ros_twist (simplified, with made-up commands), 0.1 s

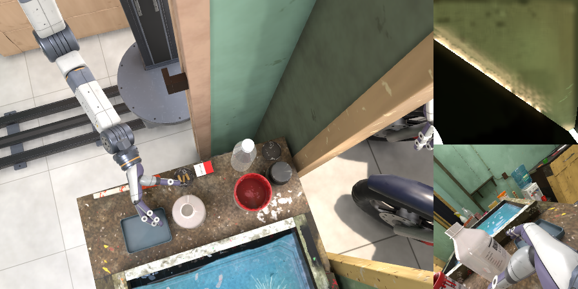R 609 -100 84, 62 74 -26, 77 -64 0, 96, tips 15 -12 123, 21 106 124, 4 106 125, -13 107 122, -28 104 102. L 624 427 409, 0 0 -100, -100 0 0, 96, tips 15 12 123, 21 -106 124, 4 -106 125, -13 -107 122, -28 -104 102. Camera 716 -7 1092, -21 8 -97, 30 95 1

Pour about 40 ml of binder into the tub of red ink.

right_twist: {linear: {x: 0.055, y: 0.058, z: -0.020}, angular: {x: 0.00, y: 0.00, z: 0.00}}
right_gripper: {position: 0.096}
right_thumb: {thumb_x: 0.000, thumb_y: 0.000, thumb_z: 0.000}
right_index: {index_x: 0.000, index_y: 0.000, index_z: 0.000}
right_middle: {middle_x: 0.000, middle_y: 0.000, middle_z: 0.000}
right_ring: {ring_x: 0.000, ring_y: 0.000, ring_z: 0.000}
right_little: {little_x: 0.000, little_y: 0.000, little_z: 0.000}
left_twist: {linear: {x: 0.000, y: 0.000, z: 0.000}, angular: {x: 0.00, y: 0.00, z: 0.00}}
left_gripper: {position: 0.096}
left_thumb: {thumb_x: 0.000, thumb_y: 0.000, thumb_z: 0.000}
left_index: {index_x: 0.000, index_y: 0.000, index_z: 0.000}
left_middle: {middle_x: 0.000, middle_y: 0.000, middle_z: 0.000}
left_ring: {ring_x: 0.000, ring_y: 0.000, ring_z: 0.000}
left_little: {little_x: 0.000, little_y: 0.000, little_z: 0.000}
